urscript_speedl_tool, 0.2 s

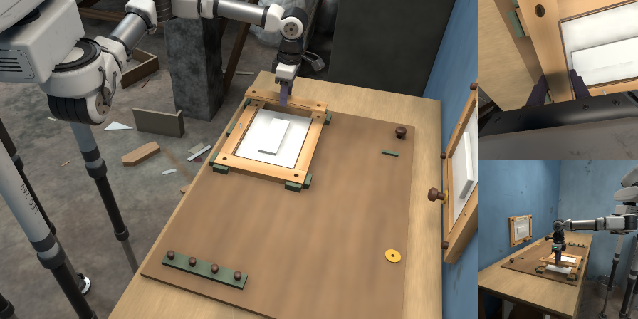R 124 663 987, -3 100 1, -34 0 -94, 44. Base. Camera 1594, -1 68 74, 100 2 0

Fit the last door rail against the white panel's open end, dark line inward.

speedl(in_tool([0.000, -0.109, 0.105, 0.00, 0.00, 0.00]), a=5)
rq_move(180)
set_base([0.000, 0.000, 0.00])
